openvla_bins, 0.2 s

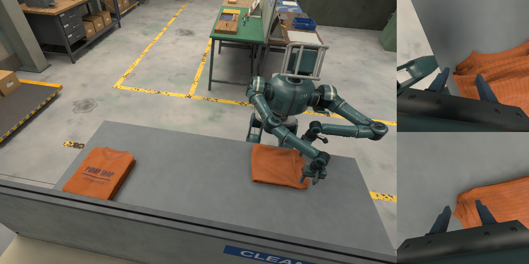R 627 286 1239, 0 72 70, -98 -13 13, 58. L 677 123 1399, -2 72 69, -62 54 -57, 62. Base. Camera 1906, 3 -72 -70

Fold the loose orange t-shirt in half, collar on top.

128 128 128 128 127 129 134 128 128 128 130 107 109 143 128 128 128
